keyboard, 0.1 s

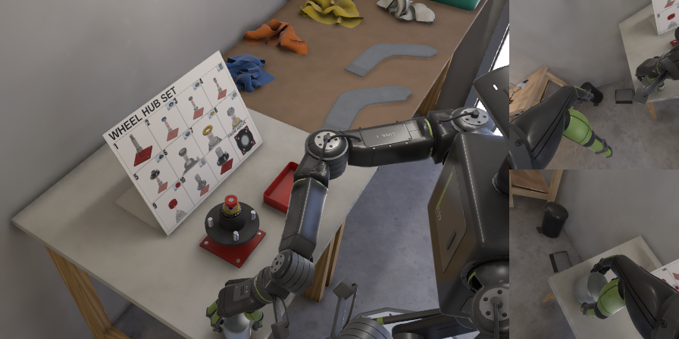R -34 957 464, 1 100 1, -100 1 5, 60, tips 15 9 124, 24 84 126, 5 84 125, -10 42 56, -22 42 51. L 29 765 272, 0 100 0, 99 0 -15, 96, tips 15 12 123, 21 -106 124, 4 -106 125, -13 -107 122, -28 -104 102. Base. Camera 989, 0 72 69, 100 0 0

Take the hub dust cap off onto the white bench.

R> z13 thumb 0 3 1 index 0 -4 0 middle 0 -3 0 ring 0 2 3 little -1 2 1
